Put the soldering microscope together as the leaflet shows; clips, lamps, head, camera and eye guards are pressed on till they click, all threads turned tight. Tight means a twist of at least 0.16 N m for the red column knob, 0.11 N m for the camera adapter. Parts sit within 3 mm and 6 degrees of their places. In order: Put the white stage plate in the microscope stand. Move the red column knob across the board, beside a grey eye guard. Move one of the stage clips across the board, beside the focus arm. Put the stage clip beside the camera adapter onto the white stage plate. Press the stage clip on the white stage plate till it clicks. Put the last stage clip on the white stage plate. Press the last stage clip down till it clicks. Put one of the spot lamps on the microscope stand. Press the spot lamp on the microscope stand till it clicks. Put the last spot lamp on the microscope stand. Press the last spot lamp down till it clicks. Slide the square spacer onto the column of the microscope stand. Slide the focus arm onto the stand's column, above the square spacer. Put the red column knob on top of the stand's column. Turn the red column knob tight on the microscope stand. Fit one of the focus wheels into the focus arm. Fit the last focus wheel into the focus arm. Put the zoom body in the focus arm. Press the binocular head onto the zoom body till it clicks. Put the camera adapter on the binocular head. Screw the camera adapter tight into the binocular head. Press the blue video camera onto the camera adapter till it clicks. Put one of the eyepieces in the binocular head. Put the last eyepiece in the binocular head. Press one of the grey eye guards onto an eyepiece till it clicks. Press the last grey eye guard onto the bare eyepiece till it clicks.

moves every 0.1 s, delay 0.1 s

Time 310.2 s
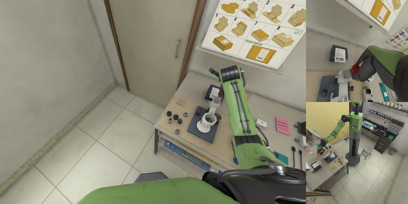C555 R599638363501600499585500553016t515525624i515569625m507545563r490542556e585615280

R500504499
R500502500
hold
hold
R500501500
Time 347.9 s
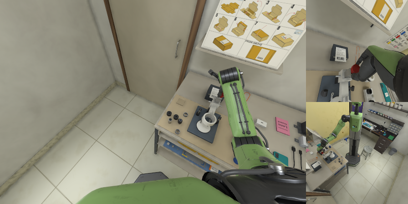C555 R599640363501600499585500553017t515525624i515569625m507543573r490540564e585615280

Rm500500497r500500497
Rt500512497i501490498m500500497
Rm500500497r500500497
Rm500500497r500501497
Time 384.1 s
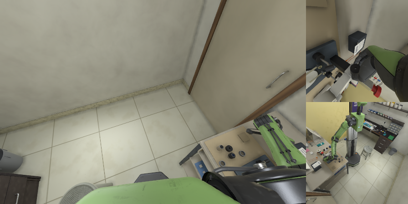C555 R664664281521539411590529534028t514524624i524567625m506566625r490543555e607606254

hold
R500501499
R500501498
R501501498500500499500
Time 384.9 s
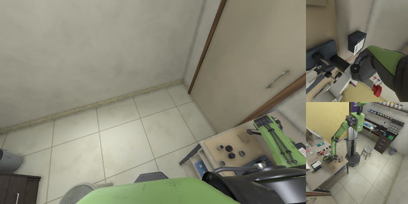C555 R664664280522539411590528534028t514524624i524567626m506566625r490543555e607606253

hold
R500500500500500500500
hold
Rt503511498
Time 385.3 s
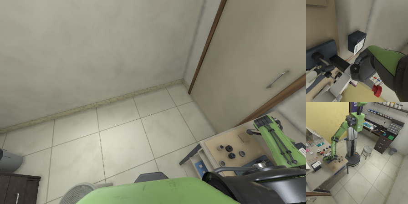C555 R664664280522539411590528534028t515523624i523567626m506566625r490543555e607606253

hold
R500500500
hold
hold
hold
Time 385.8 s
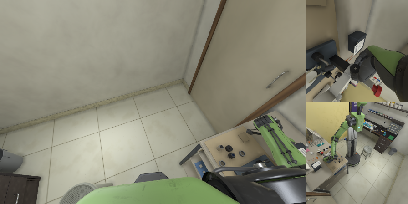C555 R664664280522539411590528534028t516523624i523567626m506566625r490543555e607606253

Rm500498500
Rt501505499i500497499m500499500
Rt500499500i500501500m500501500
Rt500498500i500502500m500502500
Rt500497500i500503500m500503500
Rt500496500i500504500m500504500
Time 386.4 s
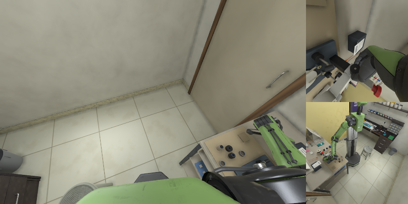C555 R664664280522539411590528534031t515521624i523568626m506567625r490543555e607606253

Rt500494500i500508500m500509500r500499503
Rt500497500m500508500r500497506
Rr500498507
Rr500498506
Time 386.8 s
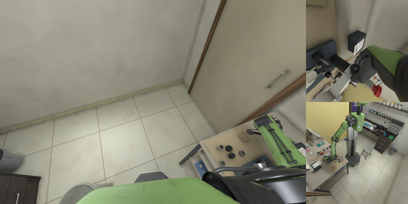C555 R664664280522539411590528534044t515517624i523576626m506576625r490541559e607606253

Rr500499505
hold
Rr500500502
hold
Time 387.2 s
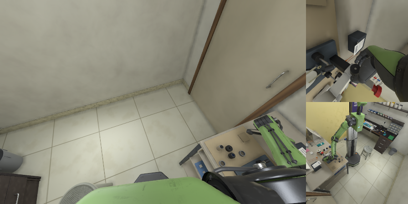C555 R664664280522539411590528534045t515517624i523577626m506577625r490540566e607606253

hold
R496501507502501501500t500498500i501502500m500502500
R491504514504501502500
R485506519507502501500
R479508522510503500500
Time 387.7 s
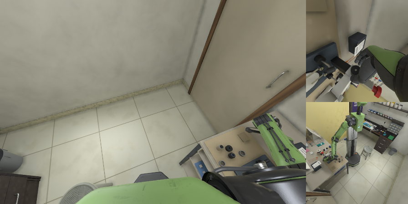C555 R662665283520542412590528534047t515516624i524578626m506578625r490540566e606607255

R474511519512505499500
R470514515514507497500
R469515512515509496500
R469514510514510496500
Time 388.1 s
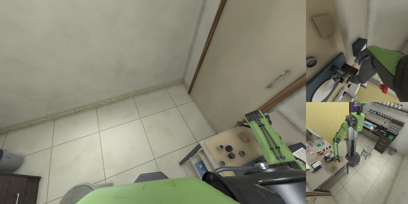C555 R649672292514559421593519531048t515515624i524578626m506578625r490540566e601611255

R469513509514510496500
R469512509514510496500
R470511509514511497500
R470510508513511497500
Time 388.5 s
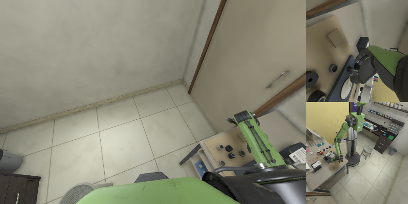C555 R636677296507575434598508519048t515515624i524578626m506578625r490540566e597616254

R470508507513511497500
R470508507513511497500
R473508506512512498500
R477509505510513498500
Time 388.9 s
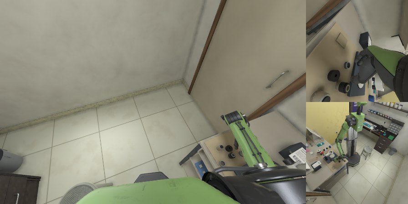C555 R624681300501585447600502506048t515515624i524578626m506578625r490540566e594619252

R484511504507512499500
R491513503504511499500
R496512501502509500500
R498509500501506500500
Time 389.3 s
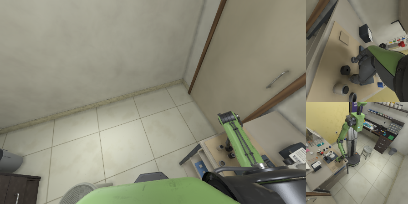C555 R617686302495590458599500487048t515515624i524578626m506578625r490540566e589622253

R499505500501503500500
R499502500500501500500
hold
hold
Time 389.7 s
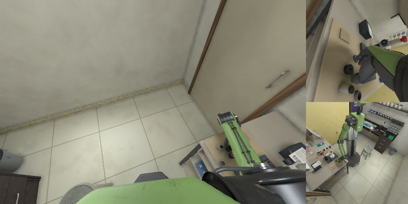C555 R616689302492591459598500482048t515515624i524578626m506578625r490540566e587623255

hold
hold
R501499499
hold
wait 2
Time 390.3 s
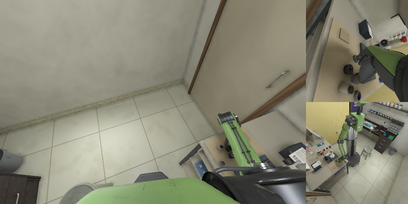C555 R616688301493591459598500482048t515515624i524578626m506578625r490540566e588623255

R500500500500504499500
R501501501499506499500
R501507502500504500500
R501512502500502501500
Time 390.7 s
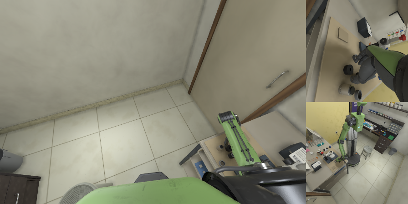C555 R616689302491591459597499476048t515515624i524578626m506578625r490540566e587623257

R501513500500503501500
R501511500500505500500
R500509500500505500500
R500506500501503500500
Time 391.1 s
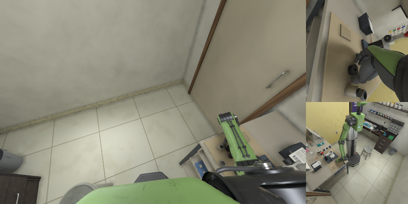C555 R617694302488590459596500471048t515515624i524578626m506578625r490540566e585623260

R500503500
hold
hold
hold
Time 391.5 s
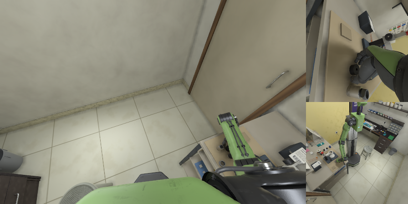C555 R617695302487591460595500469048t515515624i524578626m506578625r490540566e584623261

Rt500505500i499495500m500496500
Rt500506500i500494500m500495500
hold
Rt500504500i500494500m500495500
Rt500504500i500493500m500495500
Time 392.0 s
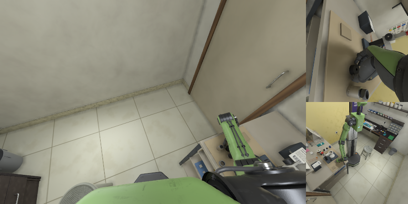C555 R617695302487591460595500469039t515520624i524574626m506574625r490540566e584623261

Rt500504500i500493499m500495500
Rt500504500i500493499m500495500
Rt500499500i500496500m500495500
Rt500501500i500499500m501500500
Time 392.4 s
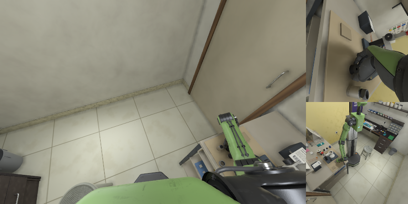C555 R617695302487591460595500469030t515523625i524568626m506568625r490540566e584623261

Rt500506499i499497499m500499499
Rt501512498i499496499m500498499r500500497
Ri499495499m499496499
Rt501511498i499494499m500495499r500500497
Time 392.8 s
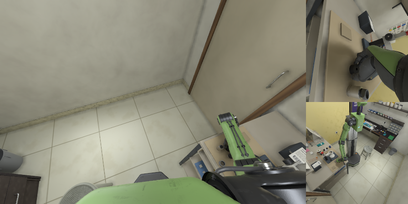C555 R617696302487591460595500469029t515524624i524568626m506568625r490540564e584623261

Rr500500497
Ri500493498
Rr500500497
hold
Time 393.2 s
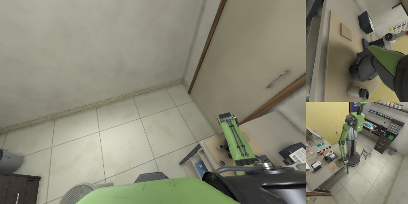C555 R617695302487591460595500469028t515524625i524568625m506567625r490540560e584623261

Ri499494499r500501497
R500497500500499500500
R501492501501497499500
R504486501502494498500r500501498
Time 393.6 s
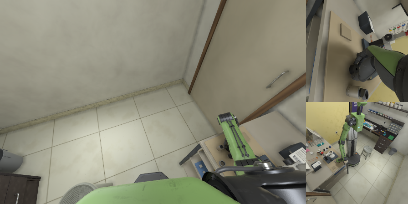C555 R617694302489591460596499471028t515524625i524568626m507568625r490541558e585623260

R506481502503493497500
R510477504506494494500
R513474506509495492500
R514473508511495491500
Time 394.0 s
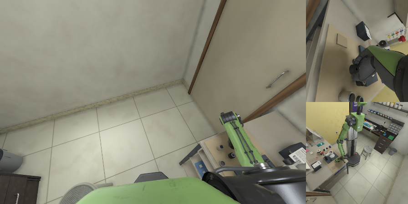C555 R621686304498594466598495479028t515524625i524568626m507568625r490542556e589622255

R514472509512496491500
R511470509513496491500
R507469510514495491500
R502468510514494492500
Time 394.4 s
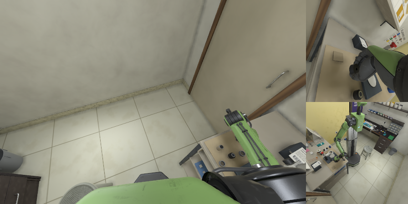C555 R627673308513598485598485484028t515524625i524568626m507568625r490542556e598616247

R498468510514493493500
R493468510514492495500
R488469510513492496500
R485472509512492498500
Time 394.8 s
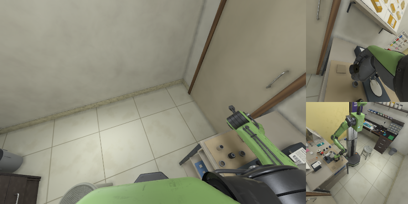C555 R625659314523597508597478491028t515524625i524568626m507568625r490542556e606608241

R483476507511492499500
R484481504508493500500
R487486502506495500500
R492493502503497500500
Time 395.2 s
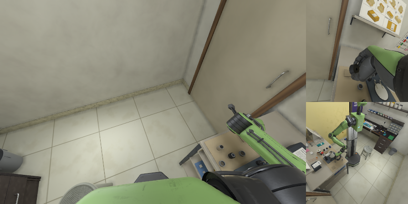C555 R619649317522594524597477498028t515524625i524568626m507568625r490542556e612600238

hold
hold
R500500500500500500500
hold
B500500501
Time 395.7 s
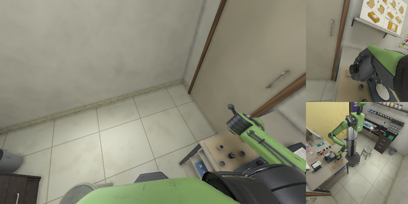C555 R618648317522594526597478500028t515524625i524568626m507568625r490542556e613598238

B500500510
B500500526
R499500501t502511497r500501500 B500500544
R498500502 B500500556
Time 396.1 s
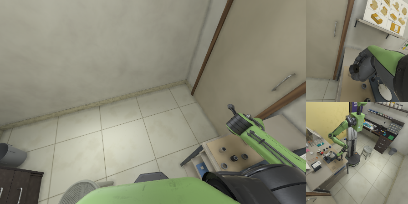C555 R617648317522594527597478500028t515524625i524568626m507568625r490542556e613598238

B500500564
B500500564
B500500558
B500500546
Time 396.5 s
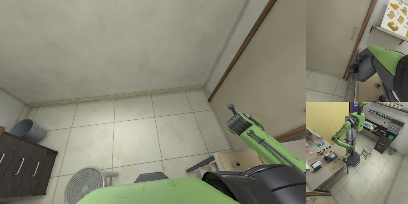C555 R617648317522594526597478500028t516525624i524568626m507568625r490543556e614598235

B500500531
B499500513
R501500499 B494500502
B484500498
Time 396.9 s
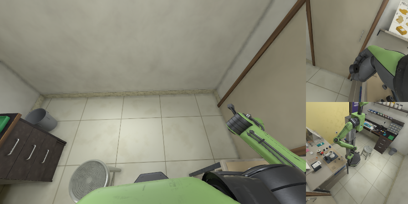C555 R617648317522594526597478500028t516525624i524568626m507568625r490543556e613598238

B472500499
B461500499
B451500499
B443500499
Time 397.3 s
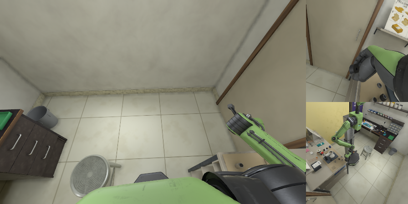C555 R618649317522594526597478500028t516525624i524568626m507568625r490543556e613598240

B438500499
Rt500510498m499495498 B436500499
B435500499
B436500500
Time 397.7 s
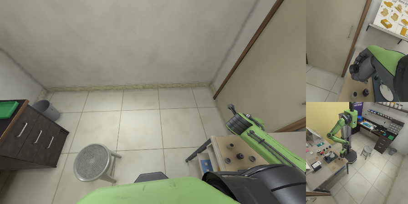C555 R618648317522594526597478500028t515524624i524568626m506567625r490543556e613598238

B439500500
B446500500
B453500499
B463500499
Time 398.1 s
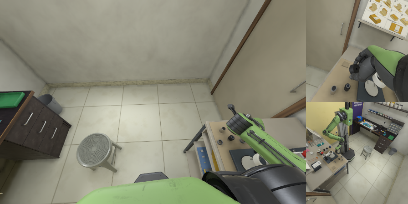C554 R617648318522594527597478500028t515524624i524568626m506567625r490543556e613598239

B474500500
B485500500
R499501503 B495500498
B500500489
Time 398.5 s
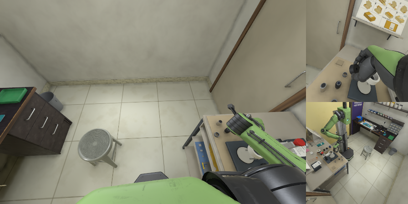C554 R617648318522594527597478500028t515524624i524568626m506567625r490543556e613598239

B501500477
R500500499 B500500463
B500500451
R501499497 B500500441
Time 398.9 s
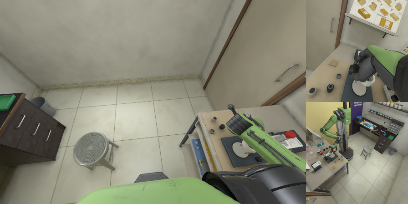C555 R618649317522594526597478500028t515524624i524568626m506567625r490543556e613598238

B500500434
B500500429
R500500500 B500500426
R500500499500501500500 B500500424
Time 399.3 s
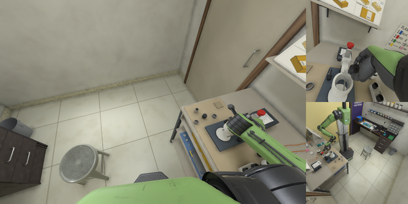C555 R618649317522594526597477500028t515524624i524568626m506567625r490543556e614598237

B500500426
B500500430
B500500437
B500500445
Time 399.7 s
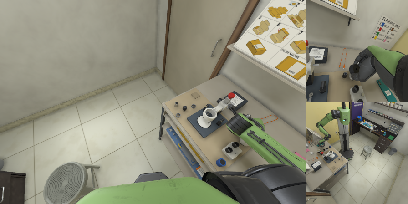C555 R618649317522594526597478499028t515524624i524568626m506567625r490543556e613598238

B500500455
B500500467
R499499501 B500500480
hold
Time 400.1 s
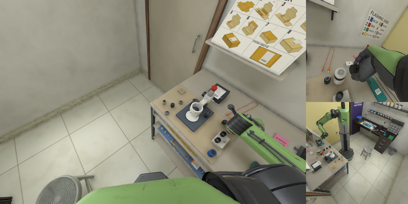C555 R618649317522594526597478499028t515524624i524568626m506567625r490543556e613598239

R498499502500499500500
R499500501
R500500500
hold
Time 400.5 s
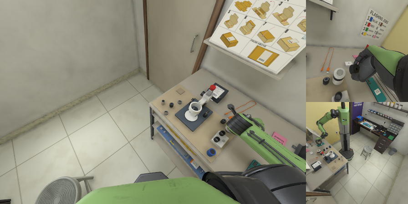C555 R617648317522594526597478500028t515524624i524568626m506567625r490543556e613598238

hold
R500504507502498502500
R500509514504496504500
R500513520506494505500t499510498i499493498
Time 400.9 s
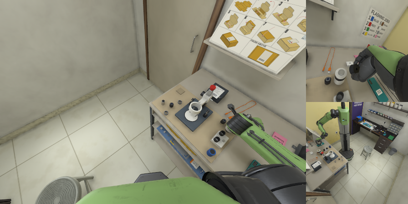C555 R618650319519594529598479501028t515524624i524568626m506567625r490543556e613598238

R500516525507492506500
R500518530509491508500
R500519533511489509500
R498518532512488509500
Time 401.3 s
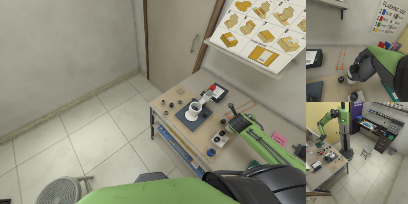C555 R617657331506591541599489511028t514524624i524567625m506567625r490543556e611602239

R497515531513489509500t502510499
R497513528513489509500
R497511526513488508500
R495509524513488508500
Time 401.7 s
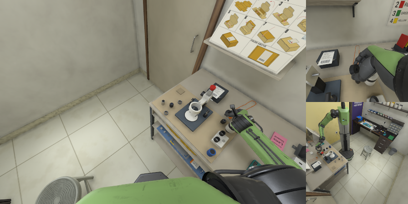C555 R615663345486582556596498527028t514524625i524567625m506567625r490543556e608606240

R494507522513489508500
R494505519513489507500
R493504516514489507500
R493503514514489507500
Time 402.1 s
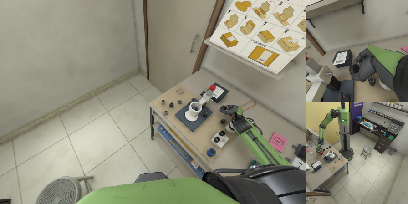C555 R611666355464565567589502545028t514524625i524567625m506567625r490543556e603611242

R492502511514490507500
R491500509513491506500t502511497m501497499
R490499507512491505500
R489498507511493503500
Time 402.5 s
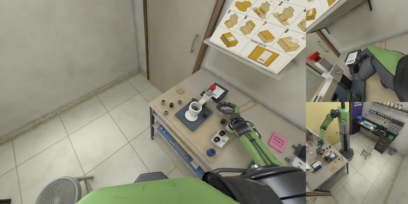C555 R607666359451549572583500556028t515524625i524567625m506567625r490543556e600614244

R488499508510494502500
R488499510507496500500
R490499509504498499500
R494499506
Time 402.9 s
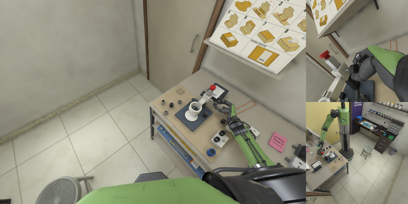C555 R602665362444539574578494562028t515524624i524567625m507567625r490543556e596618247

R498500502501500500500
hold
hold
R500500500500500499500
R500499501501499497500
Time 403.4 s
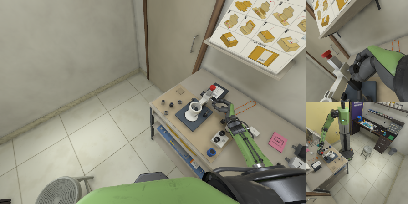C555 R601665363444538574578493562028t515524624i524567625m507567625r490543556e594619249

R501499502503498495500
R501500501502498496500
R500500500
R498500501
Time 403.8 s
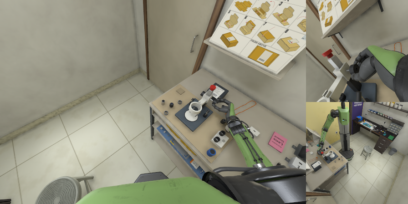C555 R601665364445539573576487564028t515524624i524567625m507567625r490543556e594619249

R498500502501500500500
R497500503
R496499504501500499500
R496499504
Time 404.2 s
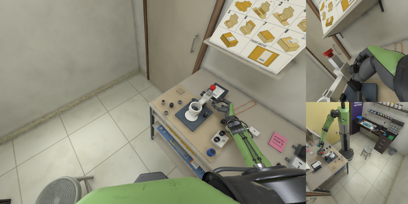C555 R600665365445538574576487564028t515524624i524567625m507567625r490543556e593620251

R497500503
R496500503501500499500
R495500505
R494500506501500499500
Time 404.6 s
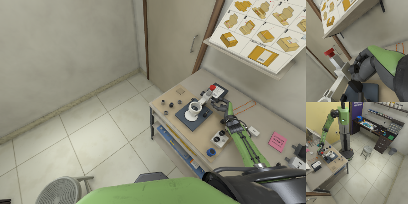C554 R599665366445539574576485564028t514524624i524567625m507567625r490543556e591621252

R495500505
R497500504
R497500503501500499500t502507499i499495499m499497499
R497500503
